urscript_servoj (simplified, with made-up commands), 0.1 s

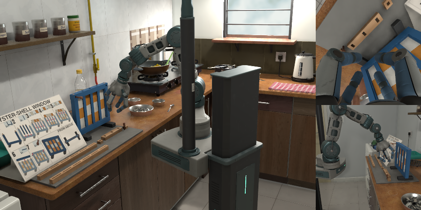R joints 45 -82 8 118 8 31 12, 545 108 983, 39 14 -91, 86 31 41, 44, tips 0 -32 157, 31 0 158, 0 32 157, -31 0 158. Torso joints 589. Base. Camera -973 1100 1548, 72 -62 -30, -66 -75 -4
servoj([0.7785, -1.4271, 0.1313, 2.0515, 0.1437, 0.5453, 0.2044])
rq_move(185)
set_thumb([0.000, -0.032, 0.157])
set_index([0.031, 0.000, 0.158])
set_middle([0.000, 0.032, 0.157])
set_ring([-0.031, 0.000, 0.158])
set_torso([0.589])
set_base([0.000, 0.000, 0.0000])

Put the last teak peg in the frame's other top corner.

servoj([0.7556, -1.3011, 0.2117, 1.9399, 0.0725, 0.7286, 0.1465])
set_index([0.032, 0.000, 0.157])
set_ring([-0.031, 0.000, 0.157])
set_base([0.000, 0.000, 0.0001])
